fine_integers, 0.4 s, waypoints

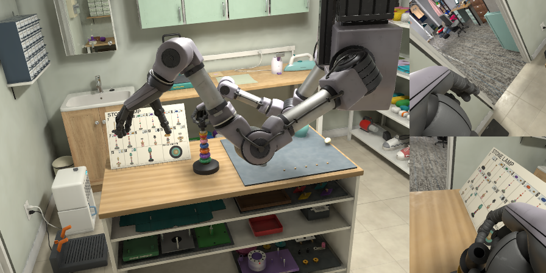R 605 -319 237, 9 36 -93, 93 -36 -5, 18, tips 16 23 108, 23 70 110, 5 43 74, -11 40 66, -27 37 59. L 592 424 535, 0 0 -100, -100 0 0, 96, tips 15 12 123, 26 -105 124, 5 -106 125, -16 -106 122, -40 -102 103. Base. Camera 254 1270 901, 19 -89 -41, -98 -18 -8
60469,-31932,23712,-23689,-16081,-4070,1821,1590,2327,10804,2295,6969,11009,500,4326,7400,-1132,4027,6588,-2702,3749,5916,59240,42448,53496,22209,-22209,1,9600,1501,1198,12309,2592,-10543,12444,500,-10619,12530,-1612,-10640,12166,-3973,-10203,10318,0,0,0

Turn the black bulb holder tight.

60537,-31896,23859,-15416,-23194,-2452,1426,1590,2727,10804,2295,6469,10909,500,4329,7414,-1157,3990,6546,-2732,3743,5924,59255,42453,53494,22222,-22212,6,9600,1500,1194,12310,2592,-10540,12445,500,-10616,12531,-1612,-10640,12165,-3972,-10202,10319,0,1,0
